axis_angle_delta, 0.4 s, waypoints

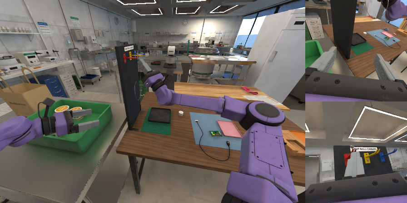R 622 -249 1239, 69 28 66, 38 -92 0, 0. L 580 22 1036, 23 -93 -28, -97 -24 -2, 94. Head -29 32. Camera 129 -43 1344, 75 -41 -52, -48 -88 0

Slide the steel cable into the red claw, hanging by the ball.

right position: 1.4 1.5 -0.9; rotation: 0.30 0.83 0.48 0.2; gripper: 0.0
left position: 0.0 0.0 0.0
head: -0.2 0.1
